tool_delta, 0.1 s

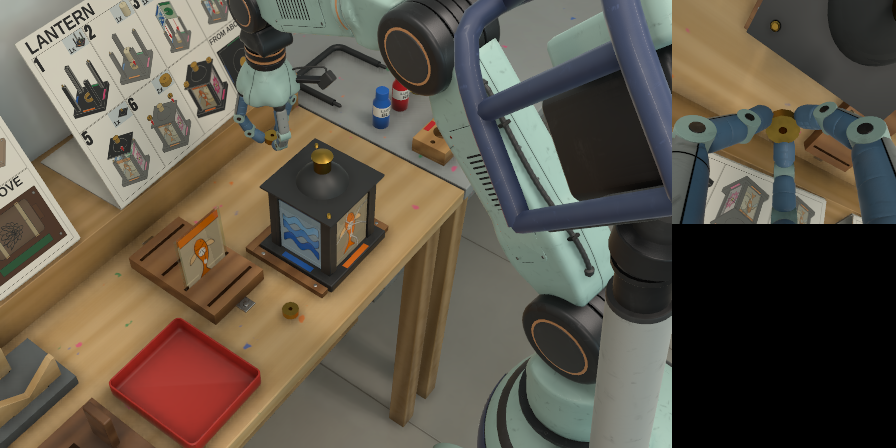R -98 919 1013, 1 100 0, -54 0 -84, 20, tips 0 -18 146, 16 9 146, -15 9 146. Base. Camera 1099, 0 74 67, 100 0 0

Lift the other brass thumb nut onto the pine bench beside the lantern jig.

R484510517500499549485t500516492i481489489m517489490 B500500500
